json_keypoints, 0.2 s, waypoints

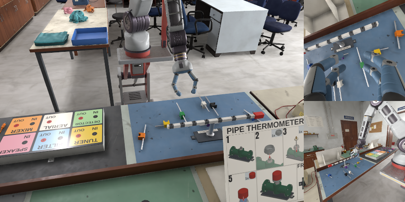R 709 166 127, 55 7 -83, -22 -95 -23, 49, tips 18 -34 147, 18 31 147, -18 31 147, -18 -31 147. Base. Camera 1507 -142 681, -80 14 -59, 18 98 0
{"arm": {"points": [642.4, 157.6, 226.4, 716.1, 199.1, 134.6, 701.1, 133.4, 118.9], "thumb": [18.4, -34.4, 147.0], "index": [18.4, 30.7, 147.1], "middle": [-18.4, 30.7, 147.1], "ring": [-18.4, -30.7, 147.1]}, "base": [0.0, 0.0, 0.000]}

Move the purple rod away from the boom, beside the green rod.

{"arm": {"points": [643.0, 196.5, 193.0, 717.8, 233.8, 101.3, 709.3, 172.5, 90.9], "thumb": [18.4, -30.2, 146.5], "index": [18.4, 27.6, 146.6], "middle": [-18.4, 27.6, 146.6], "ring": [-18.4, -27.6, 146.6]}, "base": [0.0, -0.1, 0.000]}
